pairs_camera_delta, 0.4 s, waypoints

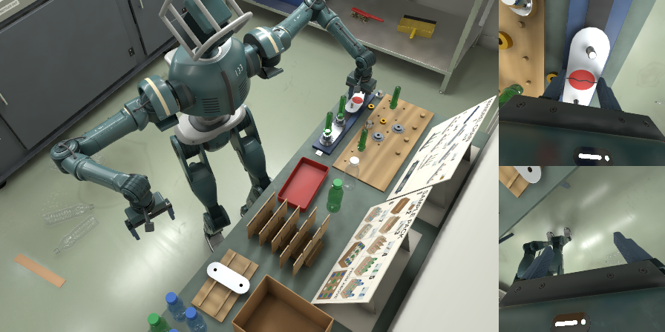R -293 184 1323, 6 60 80, -83 47 -29, 110. L 456 -280 1805, 5 59 81, -81 -45 38, 55. Base. Camera 1350, -6 -60 -80

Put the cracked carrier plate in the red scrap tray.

R: position x=+0 y=+0 z=+0 | L: position x=-17 y=-75 z=-126 grip=-9 | base forward=+0 left=+0 turn_left=+0.0
